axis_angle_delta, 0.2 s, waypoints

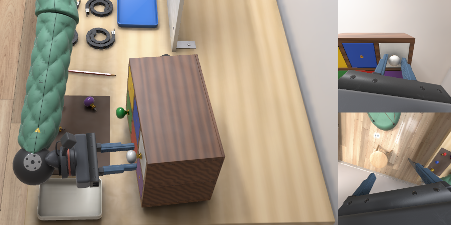R 541 47 399, 0 0 -100, 0 100 0, 110. L 987 467 166, 48 88 -1, 86 -46 -22, 36. Camera 1497 42 1222, -42 43 -80, 61 79 10

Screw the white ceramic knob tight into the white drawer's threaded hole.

right position: 0.0 0.0 0.0; rotation: 0.40 -0.83 -0.40 0.1
left position: 0.0 0.1 0.0; rotation: -0.46 -0.89 0.00 29.5
